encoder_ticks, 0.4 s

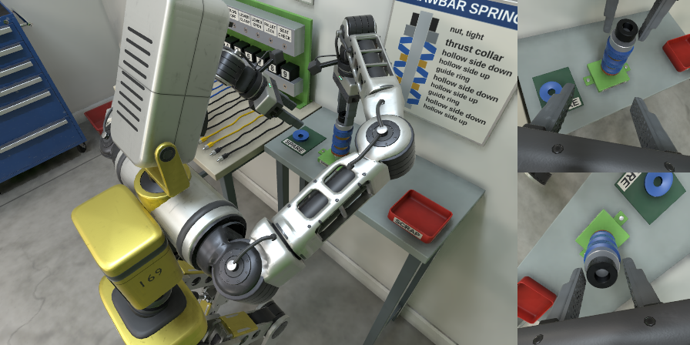R joints 114 12 -94 62 -69 102 -96, 510 -56 166, 0 0 -100, 54 84 1, 46. L joints 125 39 -96 127 82 -62 -117, 413 29 176, 59 -39 -70, -56 -83 0, 68. Torso joints 285. Base. Camera -76 -443 676, 42 55 -72, 75 -66 -7
3347,2185,979,2757,1257,3203,960,46,3474,2497,950,3494,2981,1348,714,68,285,0,0,2048

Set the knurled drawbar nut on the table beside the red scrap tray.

3383,2179,913,2753,1314,3173,1574,46,3475,2497,951,3494,2982,1348,713,68,285,0,0,2048
